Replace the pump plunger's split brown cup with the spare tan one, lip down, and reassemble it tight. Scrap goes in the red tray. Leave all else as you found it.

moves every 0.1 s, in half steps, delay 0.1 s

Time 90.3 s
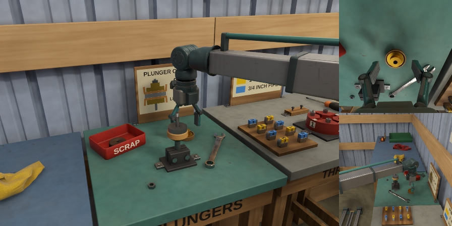C522 R511592443500600500590500543076e530534426

R500540500
R500526500
hold
hold
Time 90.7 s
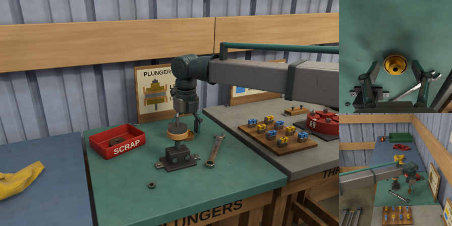C522 R511598443500600500590500543076e530540426

R500500500500500500476
hold
hold
hold
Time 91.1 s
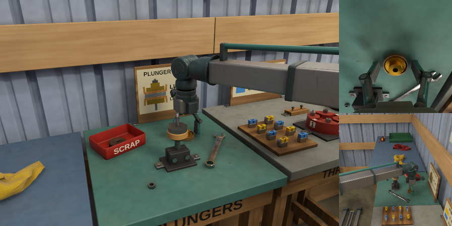C522 R511598443500600500590500543071e530540426

hold
hold
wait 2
R500470500
R499438498
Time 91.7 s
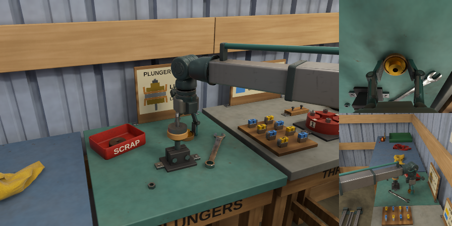C522 R511598443500600500590500543056e530540426

R498404483
R494386464
R489384442
R485388426
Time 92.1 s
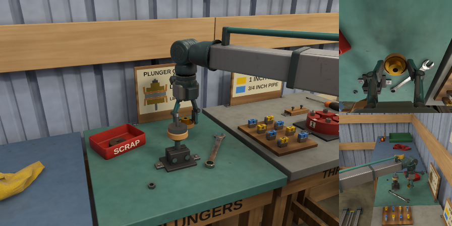C522 R510581438500600500590500543056e529525422

R481392417
R481394412
R481396408
R479404404
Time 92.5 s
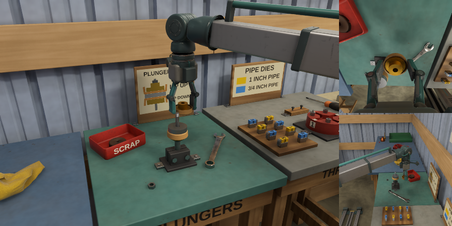C522 R507564425500600500590500543056e527510409

R478426398
R478454398
R484492417
R490516444
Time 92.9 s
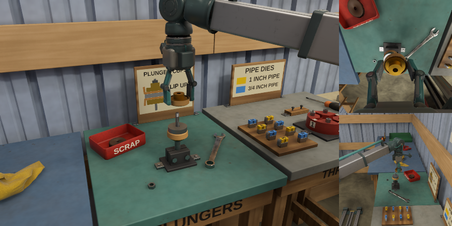C522 R504555410500600500590500543056e525503398

R495522471
hold
hold
hold
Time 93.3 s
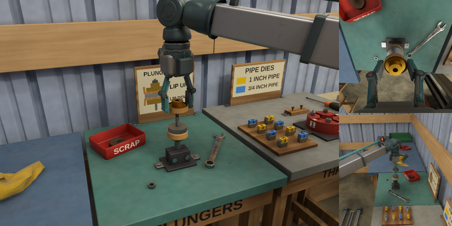C522 R503558405500600500590500543056e524505392

R500500500
hold
R500504500
R500510500
R498518501
R500526500
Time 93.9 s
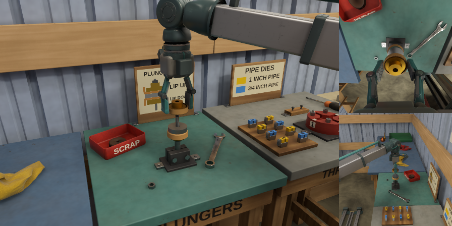C522 R503559405500600500590500543056e524506391

R500534500
R500542500
R500542500
R500538500
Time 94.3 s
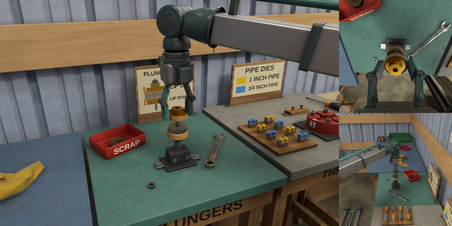C522 R503564405500600500590500543056e524510391

R500528500
hold
hold
hold
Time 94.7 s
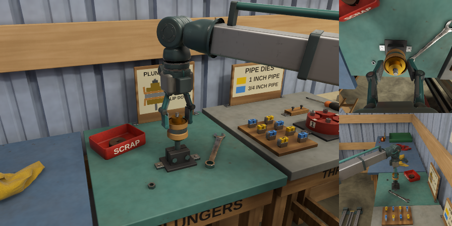C522 R503569405500600500590500543056e524515391

R500502500500500500512
hold
hold
hold
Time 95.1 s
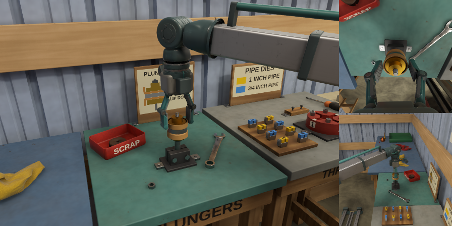C522 R503570405500600500590500543067e524515391

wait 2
R500482500
R500452500
R496420493500500500466
R490400482
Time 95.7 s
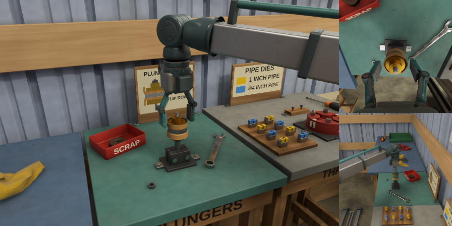C522 R503567405500600500590500543068e524513391

R475418459
R458466432
R447522417
R445570416
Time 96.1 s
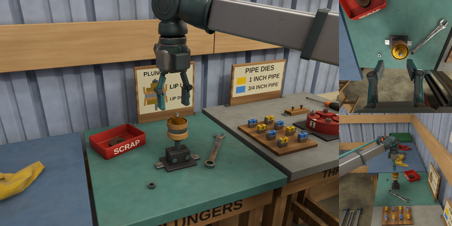C522 R500554400500600500590500543048e521502387

R450598422
R454612429
R459616434
R465618444
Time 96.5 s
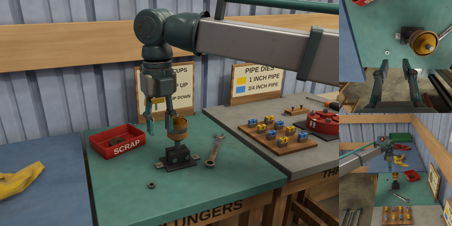C522 R491567387500600500590500543034e513513375

R474608457
R484594475
R493568488
R497540495
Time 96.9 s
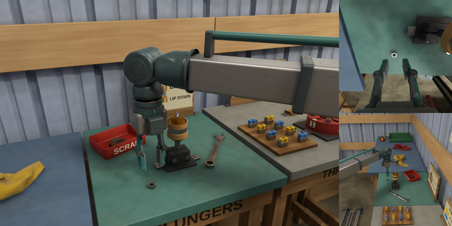C522 R487585379500600500590500543034e509529369

hold
hold
hold
hold
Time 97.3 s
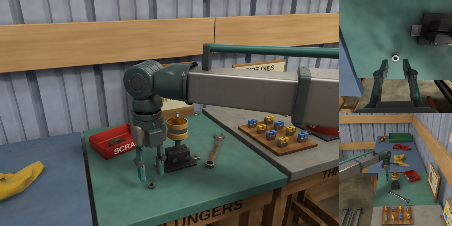C522 R486590378500600500590500543034e509533368

R501518502
R499534503500498500500
R499544503
R498540501
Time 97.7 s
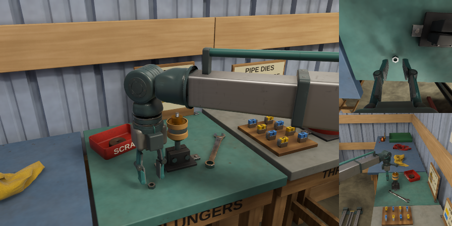C522 R486594379500600500590500543034e509537369

R500526500
hold
hold
R500502500500500500466
